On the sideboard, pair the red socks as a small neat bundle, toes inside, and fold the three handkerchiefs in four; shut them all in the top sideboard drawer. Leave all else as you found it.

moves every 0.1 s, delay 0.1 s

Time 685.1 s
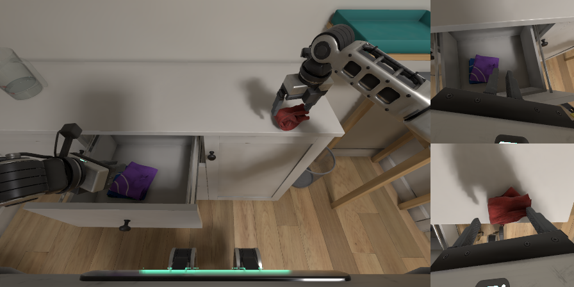C554 R561600351498599513599500517100e602556285 L436608308520579557593504463017e371533240 E500554

R500510501 L501500492509508493500
R500510502498499500500 L501501492508508494500
R500507501 L501501494505506496500
R500502500500500500500
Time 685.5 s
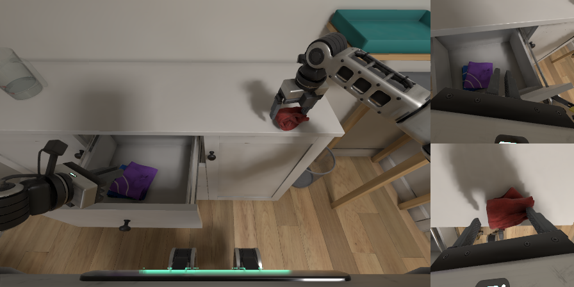C554 R561604352498599510598500518100e600557285 L436608304534569564588500452012e371526236 E500554

hold
hold
hold
L500500500
hold
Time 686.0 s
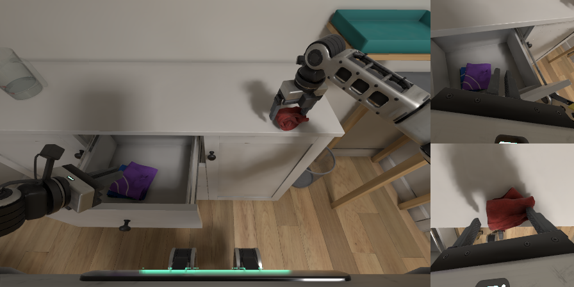C554 R561605352498599510598500518100e600557285 L437608304537567564587500450012e371526236 E500554

hold
R501500500
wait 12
R499503500500500500495
R499506500499500500491
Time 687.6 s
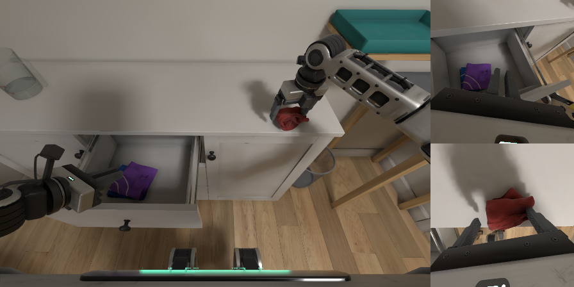C554 R561605352498599510598500518100e600557285 L437608303537567564587500450012e371526236 E500554

R499508500
R499507499500500500497
R499507499500500500500
R499507499499500500496
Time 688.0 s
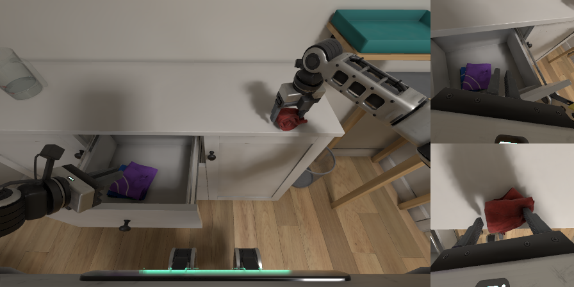C554 R561608352498600510598500518088e600558285 L437608303537567564587500450012e371526236 E500554

R498508500
R498508500
R499506499
hold
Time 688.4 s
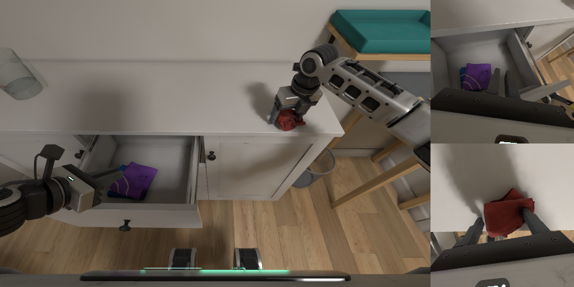C554 R561610352498600509598500518084e599559285 L437608304537567564587500450012e371526236 E500554

R500504499499500500500
hold
R499504499
R499504499499500501496
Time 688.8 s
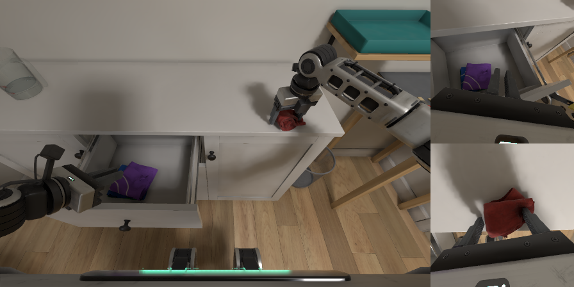C554 R561610352500600509598499517084e599559285 L437608304537567564587500450012e371526236 E500554

R499502499
R498501500
R498501500500500502496
hold
